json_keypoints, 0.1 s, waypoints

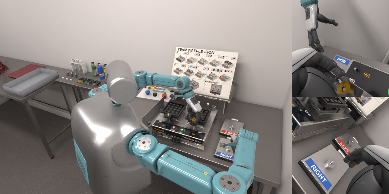R 490 -342 113, 0 0 -100, 77 64 0, 96, tips 15 -24 117, 21 117 118, 4 117 118. L 490 -74 148, 0 0 -100, -7 100 0, 18, tips 20 -30 124, 24 -63 125, 5 -61 125. Base. Camera -189 -718 909, 43 73 -54, 83 -55 -9
{"right": {"points": [489.5, -341.4, 232.7, 445.3, -378.9, 112.7, 534.4, -304.7, 112.8], "thumb": [15.3, -23.9, 117.0], "index": [21.2, 116.8, 117.6], "middle": [3.9, 117.4, 118.4]}, "left": {"points": [489.9, -73.7, 267.9, 489.1, -55.5, 147.9, 491.6, -92.9, 148.0], "thumb": [19.5, -29.6, 124.0], "index": [24.3, -63.5, 125.5], "middle": [4.8, -60.7, 124.9]}, "base": [0.0, 0.0, 0.000]}

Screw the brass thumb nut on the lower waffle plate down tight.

{"right": {"points": [489.6, -341.2, 233.6, 445.1, -378.5, 113.7, 534.4, -304.5, 113.6], "thumb": [14.5, -23.4, 117.2], "index": [21.1, 116.8, 117.7], "middle": [3.9, 117.6, 119.6]}, "left": {"points": [487.4, -74.6, 267.9, 486.8, -63.7, 147.9, 488.5, -85.8, 147.9], "thumb": [17.6, -64.6, 108.0], "index": [20.3, -42.5, 117.5], "middle": [5.8, -44.7, 116.9]}, "base": [0.5, 0.2, 0.001]}
